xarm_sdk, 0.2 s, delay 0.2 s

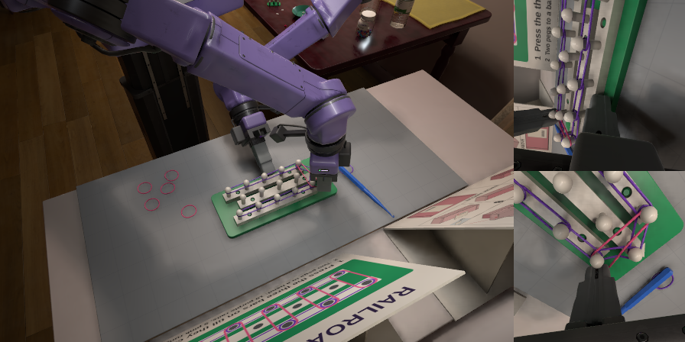R 540 41 54, 10 9 -99, -65 76 0, 2. L 423 -13 32, 81 -20 -55, -54 14 -83, 0. Base. Camera 760 -313 612, -48 38 -79, 64 77 -1
right.set_servo_cartesian([540.3, 40.7, 54.2, 179.7, 7.9, -139.3])
right.set_gripper_position(14)
left.set_servo_cartesian([423.2, -13.0, 32.1, -123.6, 0.2, -104.0])
left.set_gripper_position(0)
base.move(0.0, 0.0, 0.0)

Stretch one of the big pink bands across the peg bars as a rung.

right.set_servo_cartesian([542.0, 42.1, 53.2, 179.7, 7.9, -139.3])
right.set_gripper_position(65)
left.set_servo_cartesian([423.7, -13.1, 24.3, -125.0, 0.1, -104.0])
base.move(-0.1, 0.0, 0.0)
